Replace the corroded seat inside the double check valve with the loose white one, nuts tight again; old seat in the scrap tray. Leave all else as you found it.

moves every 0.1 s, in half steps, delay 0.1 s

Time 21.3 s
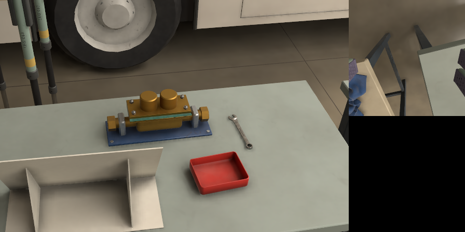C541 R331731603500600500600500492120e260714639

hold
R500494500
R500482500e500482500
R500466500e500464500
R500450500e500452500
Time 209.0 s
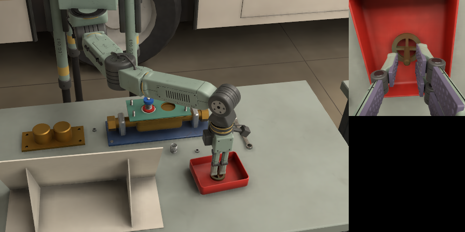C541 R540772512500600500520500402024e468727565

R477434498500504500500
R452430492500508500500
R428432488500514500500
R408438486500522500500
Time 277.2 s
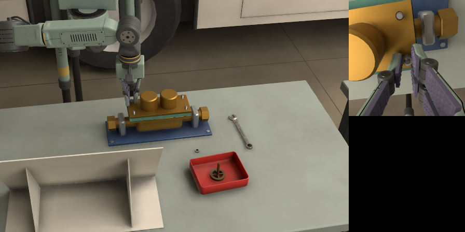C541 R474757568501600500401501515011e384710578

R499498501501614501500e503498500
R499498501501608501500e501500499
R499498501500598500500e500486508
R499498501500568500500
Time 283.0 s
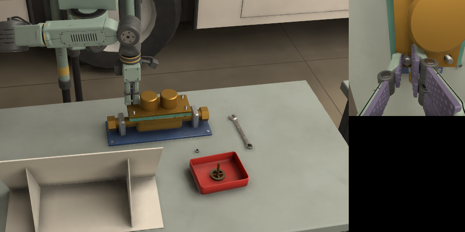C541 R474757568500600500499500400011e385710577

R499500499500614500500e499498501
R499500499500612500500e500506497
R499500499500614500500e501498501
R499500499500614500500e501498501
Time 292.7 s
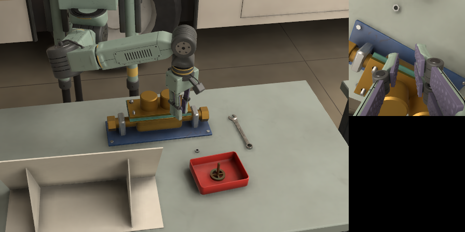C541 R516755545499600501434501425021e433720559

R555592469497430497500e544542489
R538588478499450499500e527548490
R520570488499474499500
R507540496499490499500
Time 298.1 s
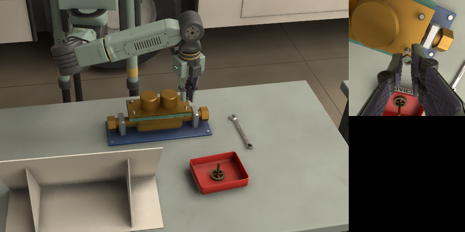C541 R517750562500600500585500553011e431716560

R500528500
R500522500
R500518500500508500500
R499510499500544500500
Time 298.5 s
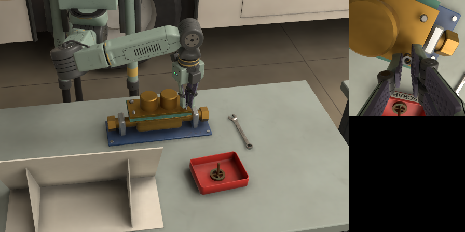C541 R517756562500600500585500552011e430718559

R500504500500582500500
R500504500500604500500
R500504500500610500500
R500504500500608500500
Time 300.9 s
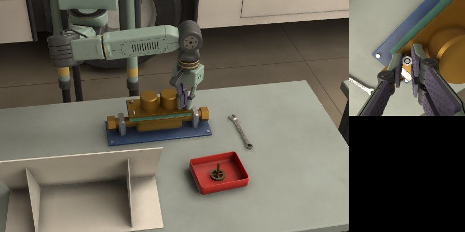C541 R517756562501600500428500569011e427709563

R499502501499528501500
hold
R499502501501500501500
R497502500501498501510
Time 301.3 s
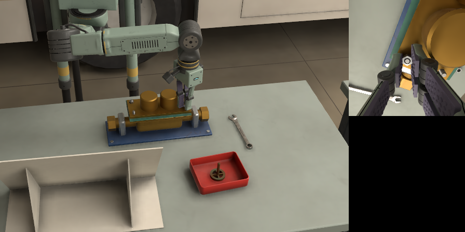C541 R517756562500600499444501583011e427707564

R497502500501498501507
hold
hold
R500500503500492500500
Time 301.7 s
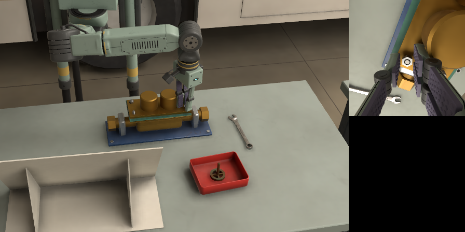C541 R517757562500600500444500583018e427707564

R500500503500454500500
R500500500500414500500e504534484
R499500496500392500500
R499500499501386499500
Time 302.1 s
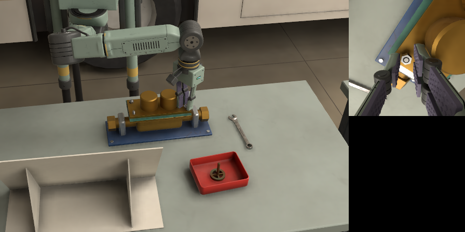C541 R517757562500600500416500554018e428712562

R501500501500388500500
R501500501500388500500
R501500501500388500500e504518493
R500502500500388500500e500508497
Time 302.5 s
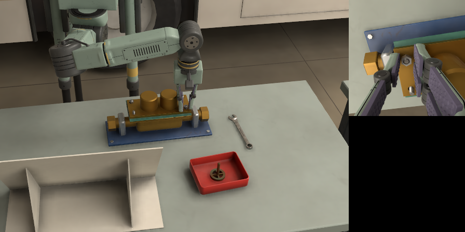C541 R517757562500600500403500477018e430718559

R500500500500388500500
R496500499500388500500e496498501
R499500499501388499500
R500500500500386500500e499504499
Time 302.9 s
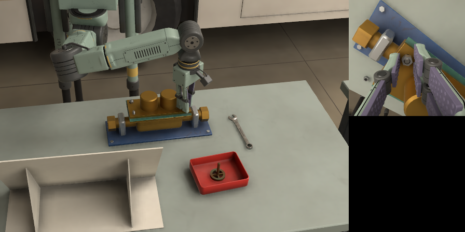C541 R517757562500600500449500414018e430719559

R501500501500388500500e499496501
R500500500500386500500
R500500500500386500500e497492503
R501500499500388500500
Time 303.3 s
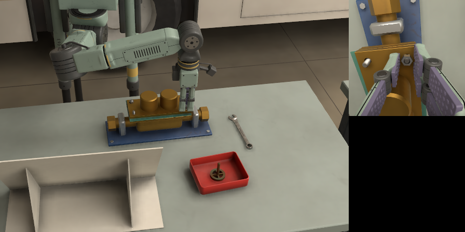C541 R517757562500600500528500404018e430719559

R500500500500390500500e499504499
R500500500500388500500e499496501
R500500500500386500500
R500500500500386500500e497492503
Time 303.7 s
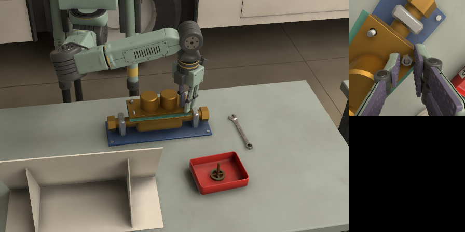C541 R517757562500600500588500452018e430719559

R500500500500386500500
R500500500500386500500e499504499
R501500501500386500500e500498500
R500500500500388500500
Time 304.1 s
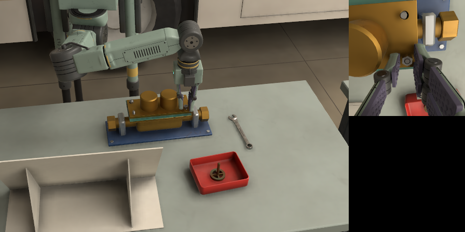C541 R517757562500600500595500530018e430719559

R500500500500388500500e501496501
R500502500500392500489e497494503
R500500500500430500500
R500498500500470500500
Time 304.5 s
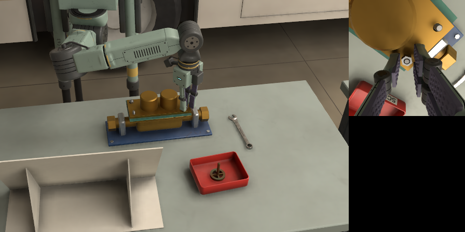C541 R517757562500600500548500588014e430719559

hold
hold
R500498500500546500495
R501498501500590500500
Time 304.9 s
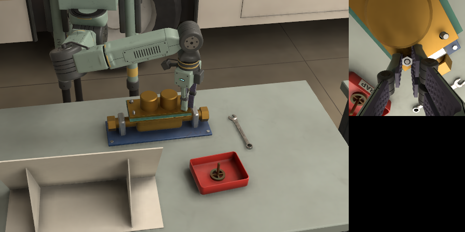C541 R517757562500600500546500589011e429718560

R501498501500610500500
R501498501500610500500
R500498500500614500500
R500498500500612500500e496484507
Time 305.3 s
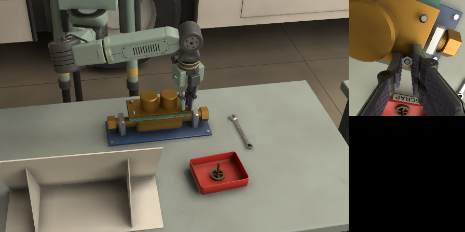C541 R517757562500600500595500532011e428711562

R500498500500616500500
R501498501500612500500e499496501
R501498501499612499500e500500500
R500498500500614500500e500506497
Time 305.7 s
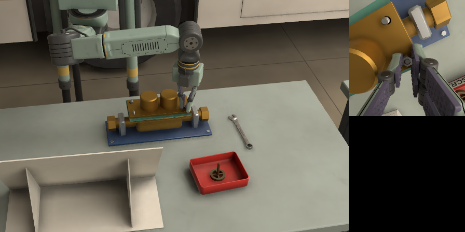C541 R517757562500600500589500454011e428710563

R500498500500614500500e500500500
R500498500500612500500e501504499
R500498500500612500500e501502499
R500498500500612500500e500494503
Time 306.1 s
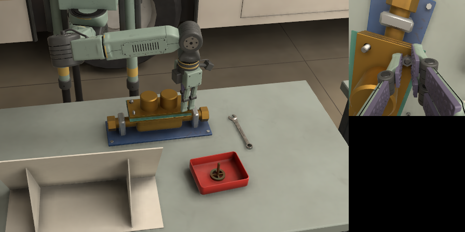C541 R517757562500600500528500404011e428711562

R500498500500614500500e500498500
R500498500499614501500e501498501
R500498500500614500500e503504497
R500498500500616500500
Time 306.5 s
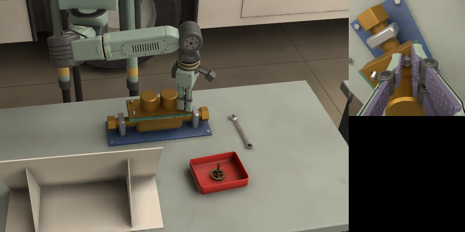C541 R517757562500600500450500413011e428710562

R500498500500612500500e500500500
R500498500499614501500e501498501
R500498500500612500500e503508497
R500498500500612500500e499498501
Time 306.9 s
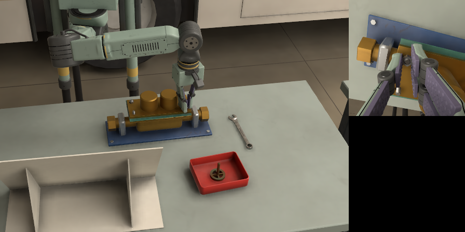C541 R517757562500600500403500477011e428710563

R500498500500612500500e500500500
R499498501500610500500e499496501
R499498501500610500500e500494503
R499498501500600500500e501502499
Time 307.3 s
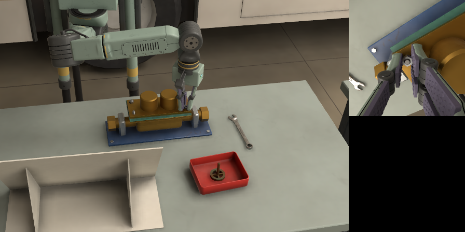C541 R517757562500600500415500553011e428710563

R499498501500568500500
R499498501501532501510
R499498501501510501507
R500498500500502500500
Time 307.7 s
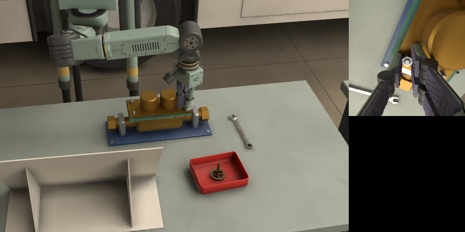C541 R517757562500600500443500582015e428710563

hold
R500500500500492500500
R500500500500456500500
R500500500500414500500e505534486
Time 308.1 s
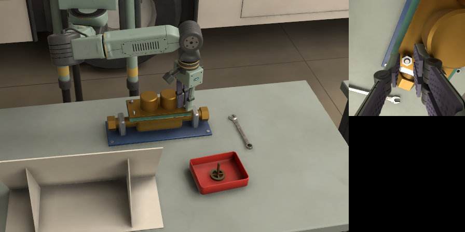C541 R517757562500600500440500580018e428710562

R500502500500392500500
R500502500500386500500
R500500500500386500500
R500500500500388500500e506516494
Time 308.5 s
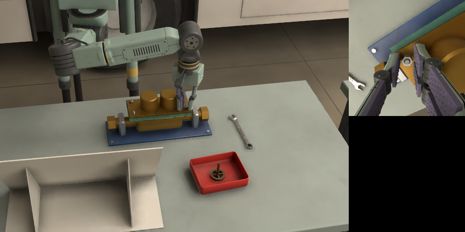C541 R517757562500600500401500517018e429718560

R500500500500388500500e501504499
R500500500500386500500e501504499
R499500501500388500500e499494501
R499500499500386500500
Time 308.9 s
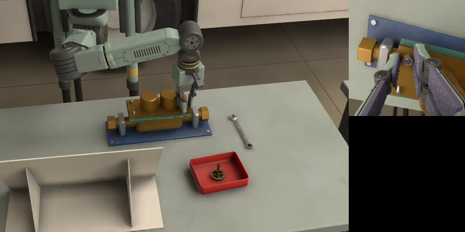C541 R517757562500600500420500441018e430719559

R500498500500388500500e497502500
R500500500500388500500e499498501
R500500500500386500500
R500500500500386500500e497500500
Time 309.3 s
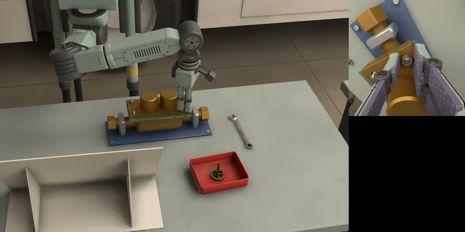C541 R517757562500600500487500401018e430719559

R500502500500388500500e500500500
R500500500500388500500e497492503
R500500500500384500500e499496501
R500500500500388500500
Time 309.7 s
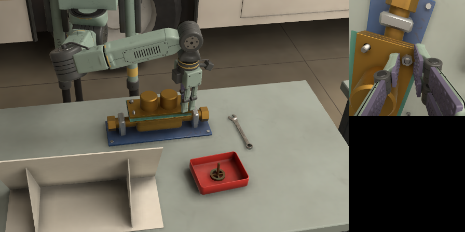C541 R517757562500600500562500422018e430718559

R500500500500386500500e500500500
R500500500500386500500
R499498499500388500500e497492503
R500500500500386500500e499494501
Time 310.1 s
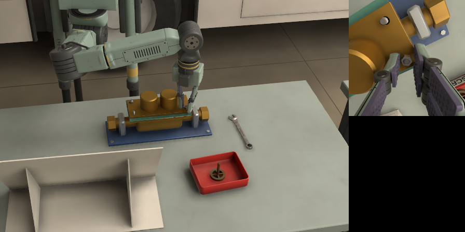C541 R517757562500600500600500491018e430719559

R500500500500388500500
R501500501500388500500e500500500
R500502500500388500500e499498501
R499500499500394500489
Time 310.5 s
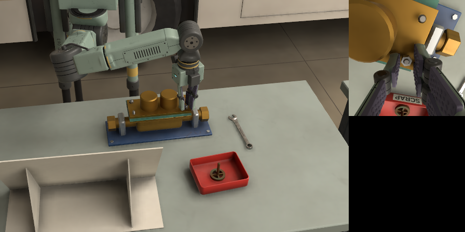C541 R517757562500600500576500565018e430719559

R500500500500432500500
R501500499500472500500
hold
hold
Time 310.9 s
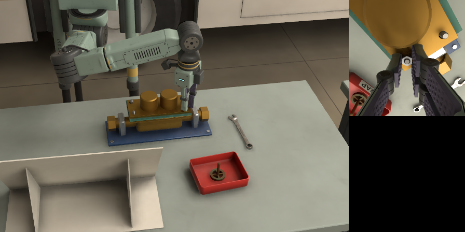C541 R517757562500600500543500590013e430721559

hold
R501498501500502500495
hold
hold
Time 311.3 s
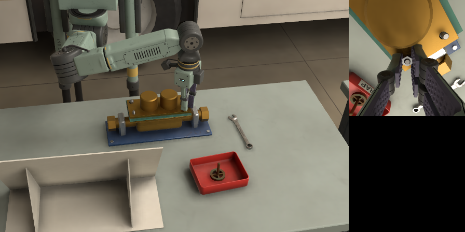C541 R517757562500600500544500590011e430721559

R500498500500544500500
R500498500500588500500
R501498501500610500500
R501498501500612500500
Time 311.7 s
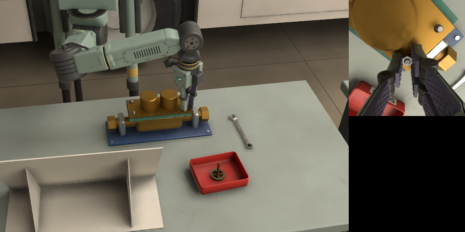C541 R517757562500600500575500566011e429717560

R501498501500612500500
R501498501500612500500
R500498500500612500500e496476510
R500498500500614500500e497488506
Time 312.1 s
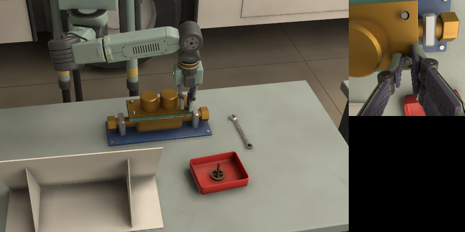C541 R517757562500600500600500492011e428711562

R500498500500614500500e500500500
R500498500500614500500e500500500
R500498500500614500500e500494503
R500498500499612501500e500498500
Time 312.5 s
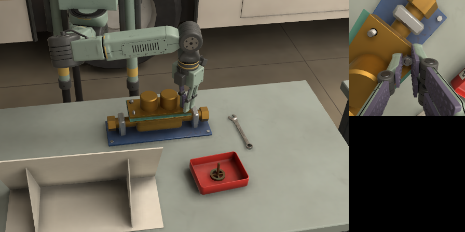C541 R517757562500600501563500423011e428710563

R500498500499614501500e500498500
R500498500500612500500e501504499
R500498500499614499500
R500498500500614500500e500502500
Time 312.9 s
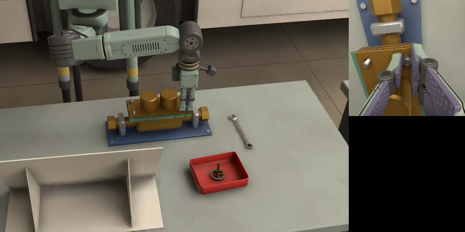C541 R517757562500600501488501401011e428710563

R500498500500614500500e500498500
R500498500500614500500e501508496
R500498500499612501500e500498500
R500498500500610500500e503506497
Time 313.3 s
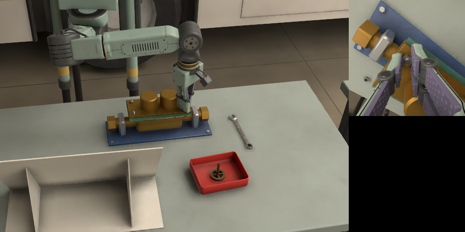C541 R517757562500600500419500441011e428710563

R500498500500612500500e501496501
R500498500500614500500e503500500
R500498500500614500500e501496501
R500498500501610501500e501504499
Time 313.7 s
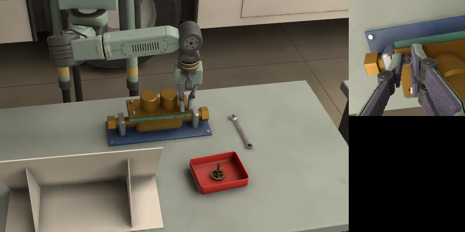C541 R517757562500600500401500516011e428710563

R499498501500610500500e501502499
R499498501500598500500
R499498501500568500500
R499498501501532501510
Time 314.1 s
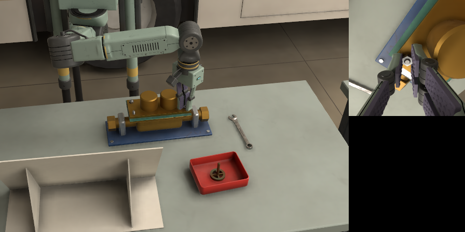C541 R517757562500600500437501578011e427709563

R499498501501510501507
hold
hold
R500500500500492500500
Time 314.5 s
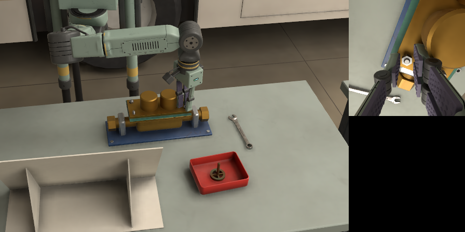C541 R517757562500600500444500583018e428708563

R500500500500454500500
R500500500500414500500
R500502500500392500500
R500502500500388500500e507542484
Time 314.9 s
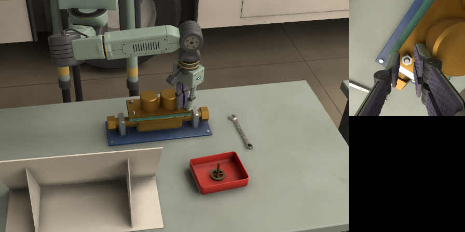C541 R517757562500600500416500554018e428712562

R500500500500388500500
R500500500500388500500
R500500500500388500500e501510496
R500500500500386500500e501502499
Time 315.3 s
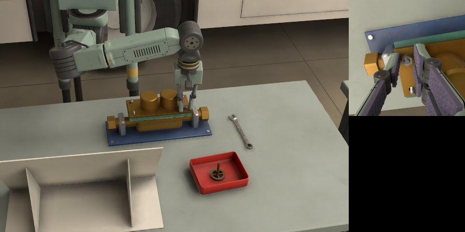C541 R517757562500600500403500477018e430719559

R500500500500388500500e499504499
R497500500500386500500e499496501
R500500500500388500500
R500498500500386500500e500500500
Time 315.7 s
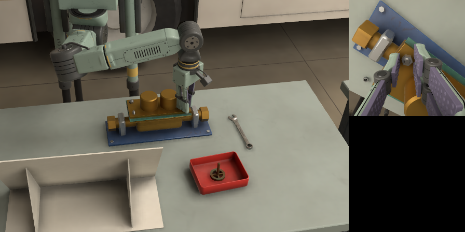C541 R517757562500600500448500414018e430719559

R500500500500386500500e500500500
R499500499500388500500e500500500
R500500500500386500500e499494501
R500500500500388500500
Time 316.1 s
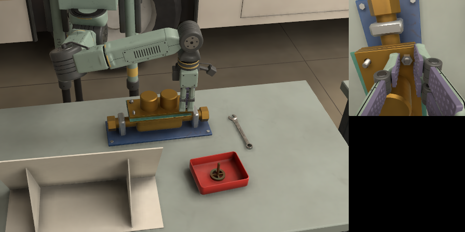C541 R517757562500600500527500404018e430719559

R500500500500388500500e500500500
R500502500500388500500e499498501
R500500500500386500500e501498501
R500500500500388500500e500492503
